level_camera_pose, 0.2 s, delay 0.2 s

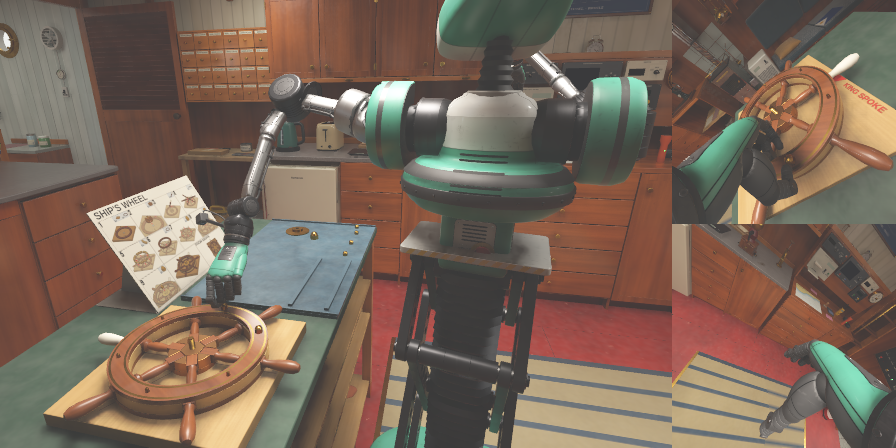R 549 86 1368, 0 100 0, 43 0 91, 96, tips 15 -12 123, 21 106 124, 4 106 125, -13 107 122, -28 104 102. L -262 471 794, -1 100 -1, 23 1 97, 14, tips 17 -27 106, 17 -67 108, 6 -44 74, -10 -41 66, -22 -39 60. Base. Camera 558, -1 34 94, 100 2 0
R637522592500600500543500591096t500500500i500500500m500500500r500500500l500500500 L434618449499600499523501597014t500500500i500500500m500500500r500500500l500500500 B500500500

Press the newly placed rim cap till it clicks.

L435618448500600500523500597005t500495500i501508500
